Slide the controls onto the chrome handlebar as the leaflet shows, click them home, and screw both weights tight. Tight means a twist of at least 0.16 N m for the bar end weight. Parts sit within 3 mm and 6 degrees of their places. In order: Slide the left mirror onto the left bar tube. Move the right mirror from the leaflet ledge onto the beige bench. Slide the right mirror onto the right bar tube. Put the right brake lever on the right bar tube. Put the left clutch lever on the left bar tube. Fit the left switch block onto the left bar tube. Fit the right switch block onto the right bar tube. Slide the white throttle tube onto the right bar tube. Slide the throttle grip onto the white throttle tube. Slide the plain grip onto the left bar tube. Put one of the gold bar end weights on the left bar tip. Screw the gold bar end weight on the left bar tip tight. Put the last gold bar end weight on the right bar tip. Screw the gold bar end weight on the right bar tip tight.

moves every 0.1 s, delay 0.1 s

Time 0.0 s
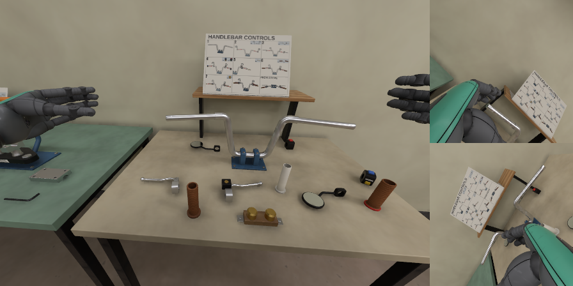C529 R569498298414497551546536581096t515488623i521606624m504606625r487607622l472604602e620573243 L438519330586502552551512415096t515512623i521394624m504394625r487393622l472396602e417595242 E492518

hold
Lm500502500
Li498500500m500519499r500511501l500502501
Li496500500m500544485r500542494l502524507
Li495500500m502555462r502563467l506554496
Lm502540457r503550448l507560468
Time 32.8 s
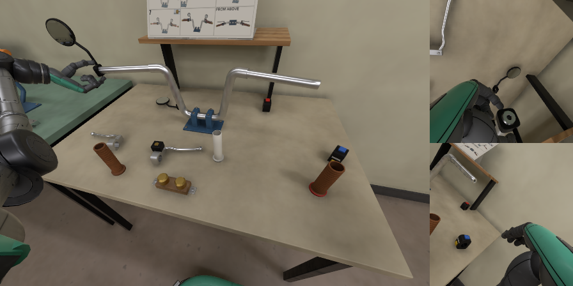C545 R625556278495588547492453588096t515488623i521606624m504606625r487607622l472604602e596590196 L392549399565488575491401492027t515483624i515426625m507456574r490459566l478460559e408548294 E514534

Li500505500
Lt500496500i500505500
Lt501496500i499500500
Lt501496500
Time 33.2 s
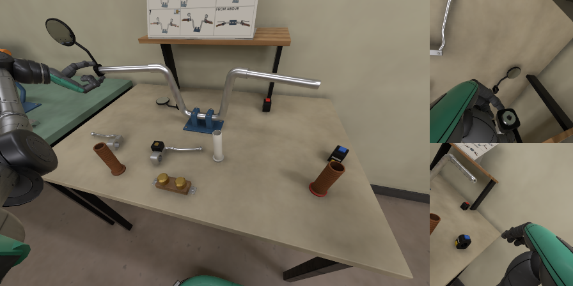C545 R625556278495588547491453588096t515488623i521606624m504606625r487607622l472604602e596590196 L392549399565488575491401492022t514480624i515429626m507456574r490459566l478460559e408548294 E514534

Lt501500500i500503499
Lt501492498i502513497m500500499r500500499l501500499
Lt501486497i502518496m500500497r500500497l501500497
Li502516496
Lm500500497r500500497l501500497
Lm500500497r500500497
Lm500500497l500500498
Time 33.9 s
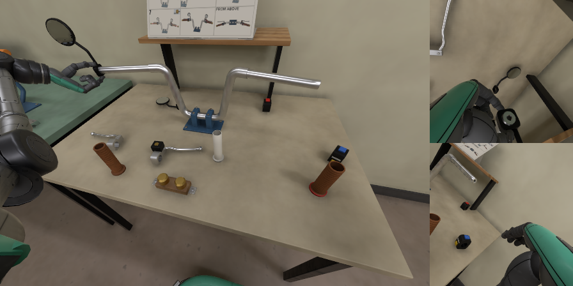C545 R625556278495588547491453588096t515488623i521606624m504606625r487607622l472604602e596590196 L392549399565489575491401493020t515478624i515431625m507456571r490460562l479460556e408548294 E514534

Lm500500497r500500497l500500498
hold
Lm500500497r500499497l500499498
hold
Lm500500497l500499498
Lm500500497r500499498
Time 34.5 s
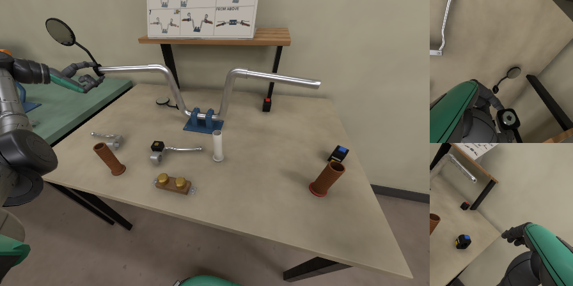C545 R625556278495588547491453588096t515488623i521606624m504606625r487607622l472604602e596590196 L392549399565489575491401493020t515478624i515431625m507456565r490459558l479459552e408548294 E514534

hold
L500499500499500501500
L500498500498500504500m500499500r499498499l500499499
L500498499497500506500
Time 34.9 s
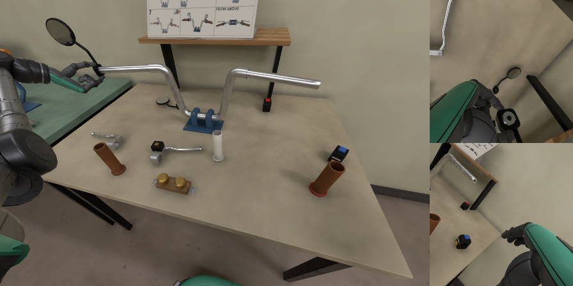C545 R625556278495588547491453588096t515488623i521606624m504606625r487607622l472604602e596590196 L392549399565490575492401493020t514478624i515431625m507456563r490458556l478459551e408548294 E514534

L501498499496500507500
L502498500496500506500
L504499500
L505499500t499485497i503517496
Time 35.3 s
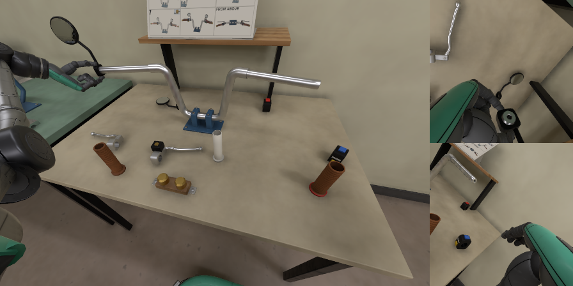C545 R625556278495588547491453588096t515488623i521606624m504606625r487607622l472604602e596590196 L392549399566499575501400498020t515478624i514431625m507455563r490457555l478458550e408546295 E514534

L506500499t500481495i504520494
L506500500t500478494i504523493
L506500500t501475493i504526491
L507499500t500483496i502519495m500500499
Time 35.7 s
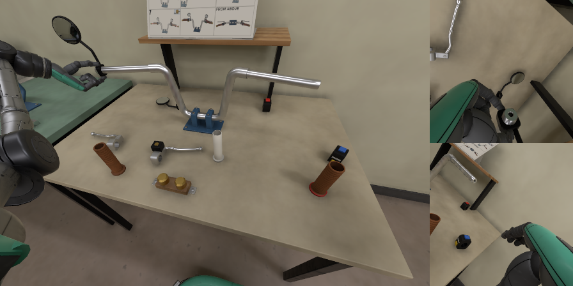C545 R625556278495588547491453588096t515488623i521606624m504606625r487607622l472604602e596590196 L395549399566499575501400498019t515477624i516431625m507455563r490457555l478458550e409549295 E514534

L507500500t500482496i502520494
L505500500t501479494i502523492
Lt501486497i502515496
Lt501487497
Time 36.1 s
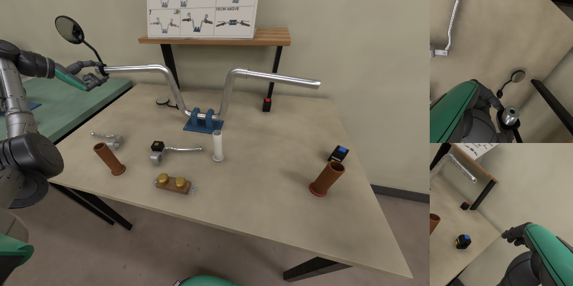C545 R625556278495588547492453588096t515488623i521606624m504606625r487607622l472604602e596590196 L397549399566499576501400498019t514478624i515432625m507455562r490457555l478458550e410551294 E514534

Lt501483496i503518495
Lt500486497i502515496
L506499499500501501500
L516499499500502502500
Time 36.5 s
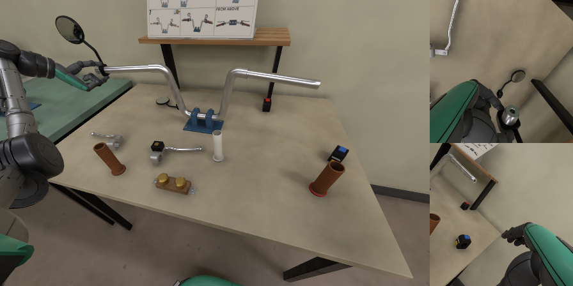C545 R625556278495588547491453588096t515488623i521606624m504606625r487607622l472604602e596590196 L397549399566499575501400498020t515478624i515431625m507455562r490457555l478458550e410551294 E514534

L526499499499502502500t500485497i502516496
L531499499t500486497i502515496
L533500499e509519497
L533500499
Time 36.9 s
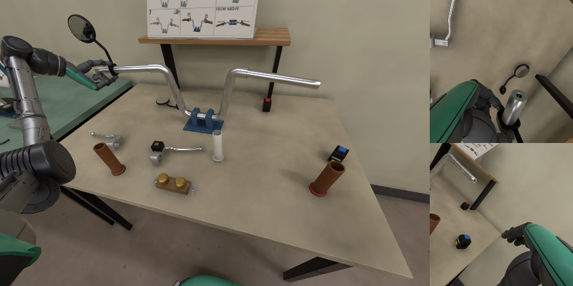C545 R625556278495588547492453588096t515488623i521606624m504606625r487607622l472604602e596590196 L407549399567501574503400499020t515478624i515431625m507455562r490457555l478458550e413556294 E514534

L533500499
L533500498t500484497i502516496
L533500498t500486497i502515496
L534500499
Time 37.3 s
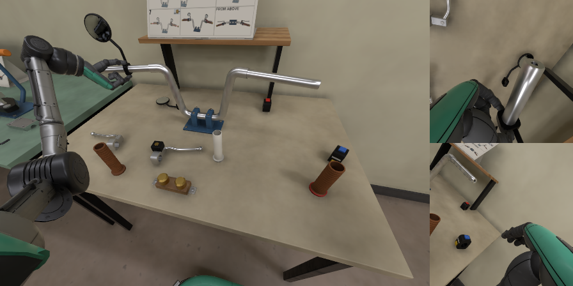C545 R625556278495588547491453588096t515488623i521606624m504606625r487607622l472604602e596590196 L421549398567501574503400499020t515478624i515432625m507455562r490457555l478458550e417563294 E514534

L532500499t500484496i503516496
L529500498t499485497i502514497
L521500499i502514496
L510500499t500484496i502516495
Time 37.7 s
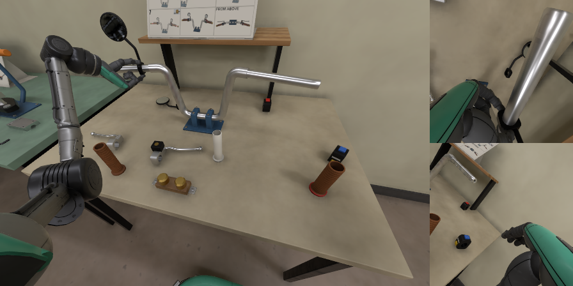C545 R625556278495588547491453588096t515488623i521606624m504606625r487607622l472604602e596590196 L434549398567501574503400499020t515478624i516432626m507455562r490457555l478458550e423567293 E514534

Lt500480495i502519494
Lt500485497i502513497
Lt500482495i502516495
L500500499t501472492i504525491m500500501l500500501
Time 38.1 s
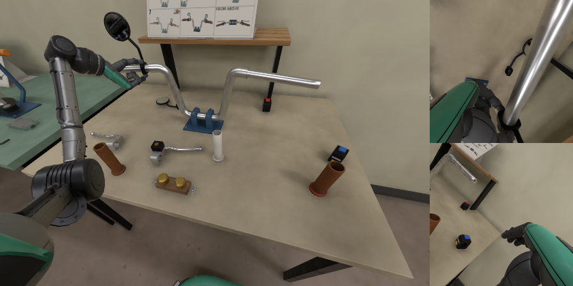C545 R625556278495588547491453588096t515488623i521606624m504606625r487607622l472604602e596590196 L435549398567501574503400499020t515479624i516432625m507455562r490457555l478458550e424568293 E514534

L502500500t503465488i505533486
L503500500t503461485i505537483
L504500500t504457482i506540480
L504499500t504457481i507539480l501500500
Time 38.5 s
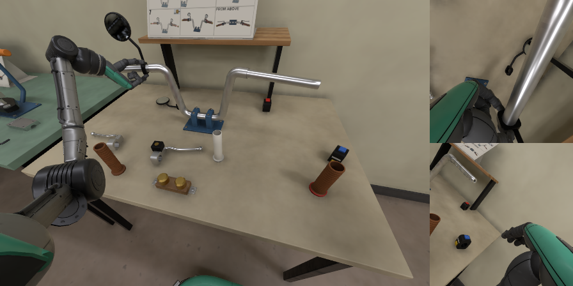C545 R625556278495588547491453588096t515488623i521606624m504606625r487607622l472604602e596590196 L436549398567501574503400499019t515478624i516433625m507455563r490456556l478458551e424568294 E514534

L504500500
L503500500t504458482
hold
hold
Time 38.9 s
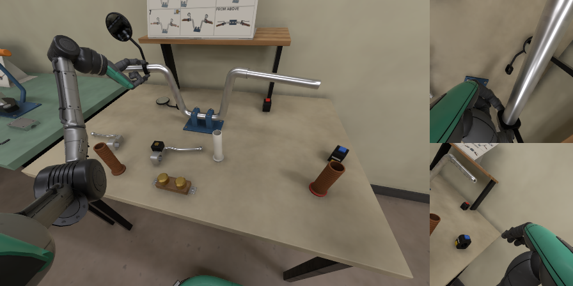C545 R625556278495588547491453588096t515488623i521606624m504606625r487607622l472604602e596590196 L437549398567501574503400499019t515477624i516432625m507455563r490456556l478458551e425568294 E514534

L501500500
hold
L502500500
L503500500
L504500500
L505500500
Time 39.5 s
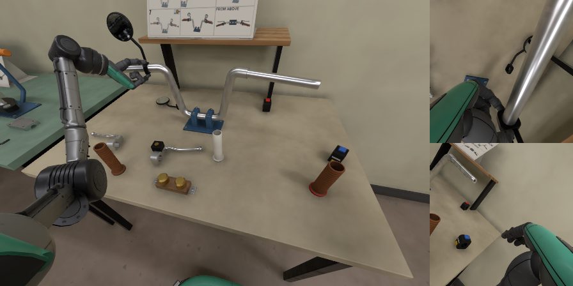C545 R625556278495588547491453588096t515488623i521606624m504606625r487607622l472604602e596590196 L438549398567501574503400499019t515477624i515432625m507455563r490456556l478458551e425568294 E514534

L505500500
L505500500
L506500500
L508500500
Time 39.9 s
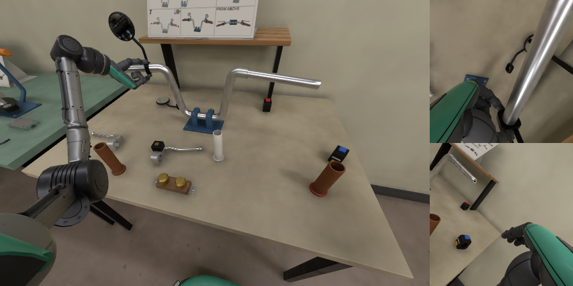C545 R625556278495588547491453588096t515488623i521606624m504606625r487607622l472604602e597590196 L439549398567501574503400499019t515477624i516432625m507455563r490456556l478458551e426569294 E514534

L509500500
L510500500
L511500500
L513500500
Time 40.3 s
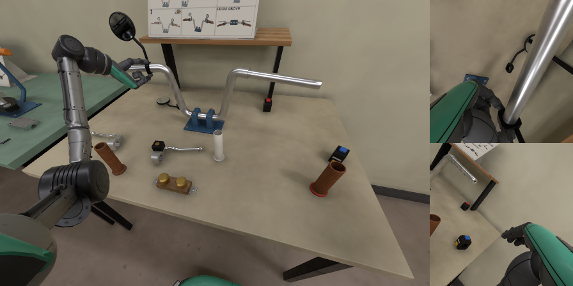C545 R625556278496588547491453588096t515488623i521606624m504606625r487607622l472604602e597590196 L440549398567501575502400499019t517477624i516433625m507455563r490456556l478458551e427569294 E514534

L514500501
L515500501
L502499500500501500500 B500500500
L502500501
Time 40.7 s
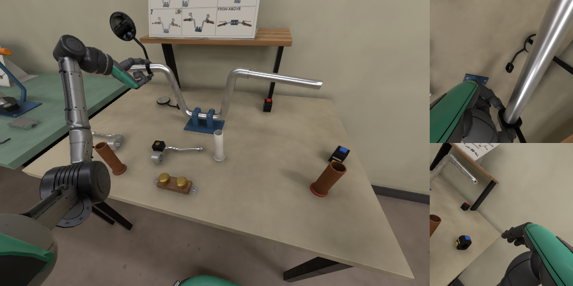C545 R625556278496588547491453588096t515488623i521606624m504606625r487607622l472604602e597590196 L441549398566501575503400499019t518477624i516433625m507455563r490456556l478458551e427570294 E514534

Lt502458482i506540479
hold
hold
hold
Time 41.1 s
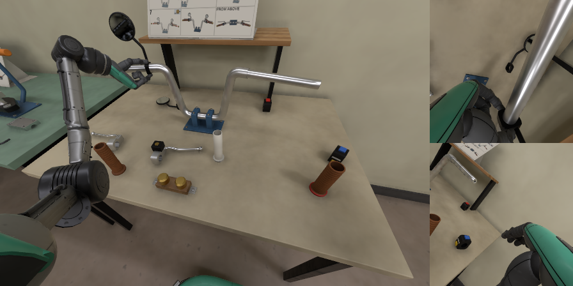C545 R625556278495588547491453588096t515488623i521606624m504606625r487607622l472604602e597590196 L440549398567501575502400499019t517477624i516433625m507455563r490456556l478458551e426569294 E514534

L502500501
L500500501
L498500501
L497500501
L497500501
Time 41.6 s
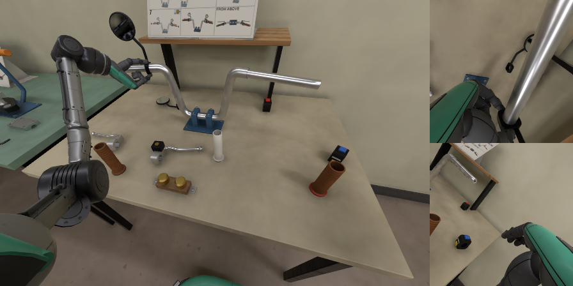C545 R625556278495588547491453588096t515488623i521606624m504606625r487607622l472604602e596590196 L439549398567501574503400499019t517477624i516433625m507455563r490456556l478458551e426569294 E514534

L498500501500500500500t504462485i506537483m500500499
Lt505458482i507540480
hold
Lt504467489i506531487
Lt501488497i502511497
L498500500t500501500i500499500
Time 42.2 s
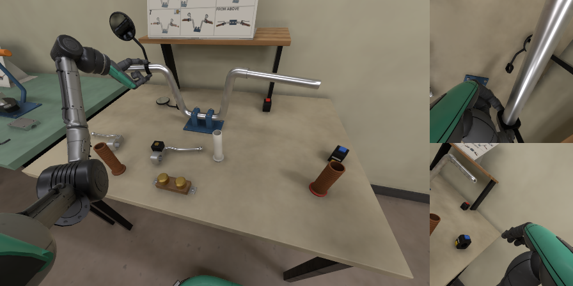C545 R625556278495588547492453588096t515488623i521606624m504606625r487607622l472604602e596590196 L439549398567501574503400499019t516478624i515433625m507455562r490456556l478458551e425569294 E514534

L498500500i501499500
Lt501501500i501498500
Lt501501500i501498500
Lt501505499i500495500m500500502r500501501l500501501
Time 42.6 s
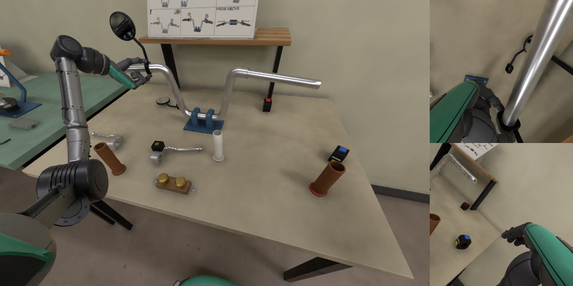C545 R625556278495588547492453588096t515488623i521606624m504606625r487607622l472604602e596590196 L439549398567501574503400499024t515481624i516430625m507455562r490456556l478458551e425569294 E514534

Lt501509499i500489500m500501506r500501502l500500503
Lt501515499i500485500r500501505l500501504
Lt500515500i500483500m499500506r501503505l501503504
Lt499511501i499487500m499500506r500502506l501502505
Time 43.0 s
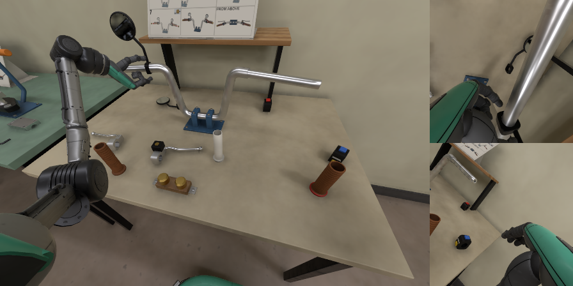C545 R625556278495588547491453588096t515488623i521606624m504606625r487607622l472604602e596590196 L439549398567501574503400499042t516493624i515416625m507456568r490458559l478459554e425569294 E514534

Lt499505501i500493500m500500505r500501505
Li500498500
Lt500499500m500500502r500500502l500500502
L498500498
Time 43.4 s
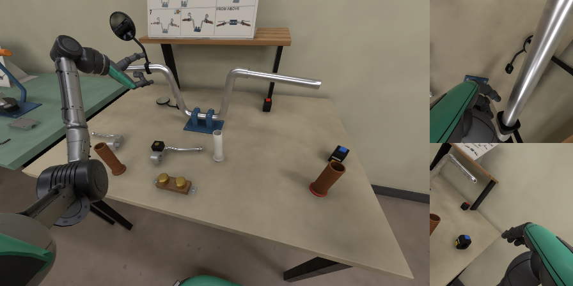C545 R625556278495588547491453588096t515488623i521606624m504606625r487607622l472604602e596590196 L439549398567501574503400499054t515500624i515407625m506456573r490460565l478461559e425569294 E514534

L490500490
L479501481l501500500
L467506475501500501500
L463512475502501503500
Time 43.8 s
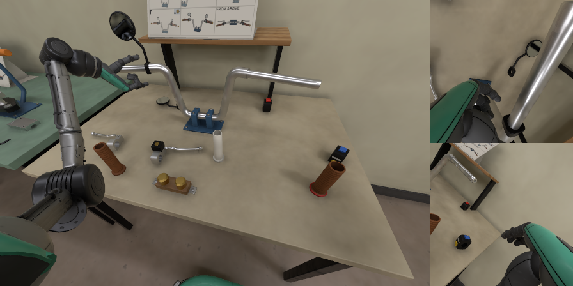C545 R625556278495588547492453588096t515488623i521606624m504606625r487607622l472604602e596590196 L433549393567501574503400499053t515499624i515407625m506456574r490460566l479461560e423570291 E514534

L479515475506505509500
L499515476511509516500
L511511475513511520500
L513507473513511521500
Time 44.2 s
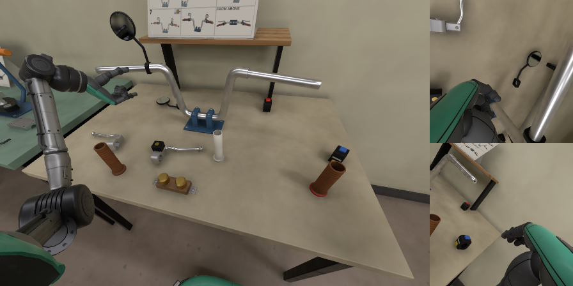C545 R625556278495588547491453588096t515488623i521606624m504606625r487607622l472604602e596590196 L427555383572504569518402487053t515499624i515407625m506456574r490460566l479461560e418577282 E514534

L512504472512511521500
L511504472511511521500
L510503471511512521500
L510503471511512522500
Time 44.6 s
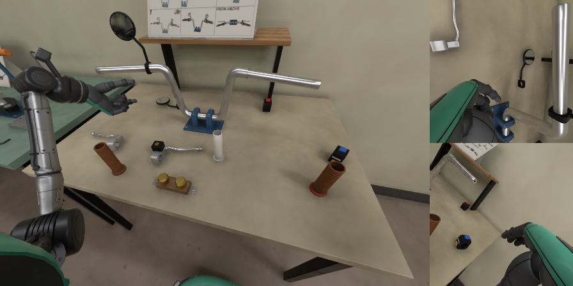C545 R625556278495588547491453588096t515488623i521606624m504606625r487607622l472604602e596590196 L432558369580518557544418464053t515499624i515407625m506456574r490460566l479461560e414585269 E514534

L508503471510512522500
L507503471509512522500
L505504471508513521500
L505505472508513521500
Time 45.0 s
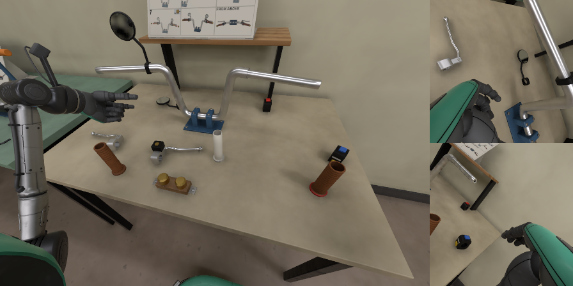C545 R625556278495588547491453588096t515488623i521606624m504606625r487607622l472604602e596590196 L435560358580534548558438448053t515499624i515407625m506456574r490460566l479461560e410587262 E514534

L504505473507513522500
L503505473507513522500
L502505474506514522500
L502506476505514522500
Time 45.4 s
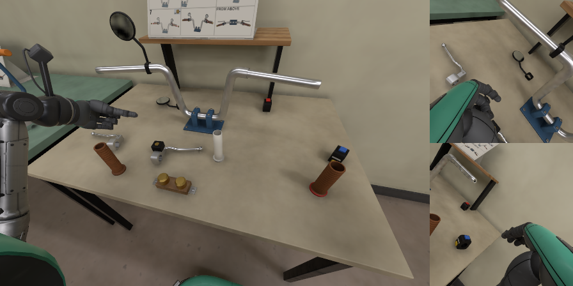C545 R625556278495588547491453588096t515488623i521606624m504606625r487607622l472604602e596590196 L436562347575554539562463431053t515499624i515407625m506456574r490460566l479461560e406587252 E514534

L502507479504515522500
L503508481504515521500
L503508485504515520500
L503507488503514519500
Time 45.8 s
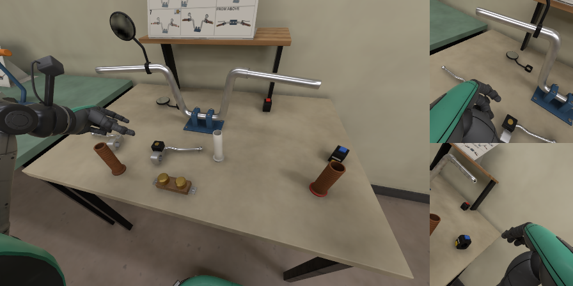C545 R625556278495588547491453588096t515488623i521606624m504606625r487607622l472604602e596590196 L437566338562573528554487417053t515499624i515407625m506456574r490460566l479461560e402586244 E514534

L503506492502511515500
L503505496501508511500e491492496
L502503498501505506500
hold
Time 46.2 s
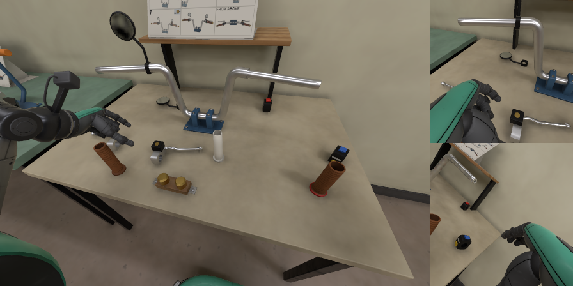C545 R625556278495588547492453588096t515488623i521606624m504606625r487607622l472604602e596590196 L437569335549584522543499410053t515499624i515407625m506456574r490460566l479461560e398583240 E514534

hold
hold
B500501499
B500506498
B500512496
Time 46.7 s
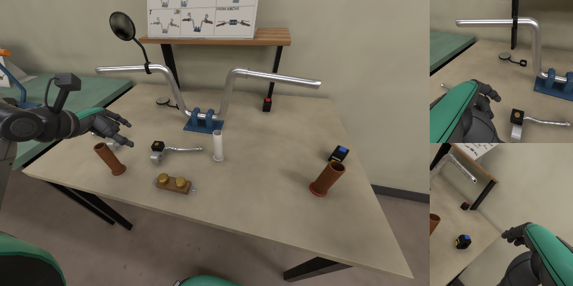C545 R625556278495588547492453588096t515488623i521606624m504606625r487607622l472604602e596590196 L437569335549584522542500409053t515499624i515407625m506456574r490460566l479461560e398582240 E514534

L498500501 B500519493
B500526491
B500532489
B501537487
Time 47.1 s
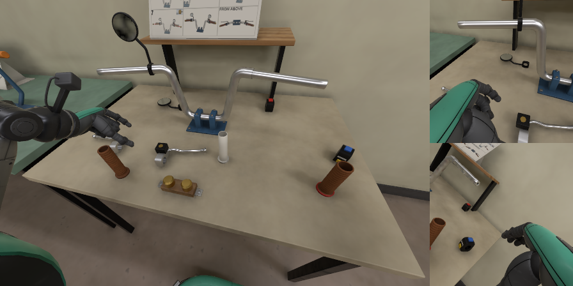C545 R625556278495588547492453588096t515488623i521606624m504606625r487607622l472604602e597590196 L437569335549584522542500409053t515499624i515407625m506456574r490460566l479461560e399582239 E514534

B501543484
B501549483
B501553481
B501556480
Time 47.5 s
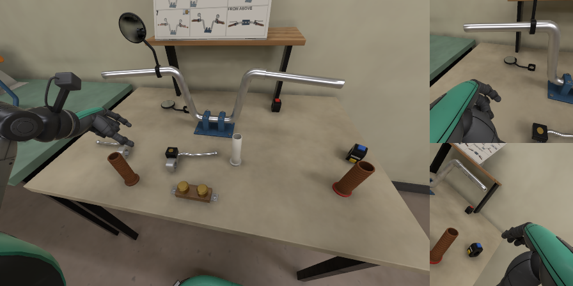C545 R625556278495588547492453588096t515488623i521606624m504606625r487607622l472604602e598590196 L437569335549584522542500409053t515499624i515407625m506456574r490460566l479461560e400582239 E514534

B501560478
B501563478
B501565477
B501566477
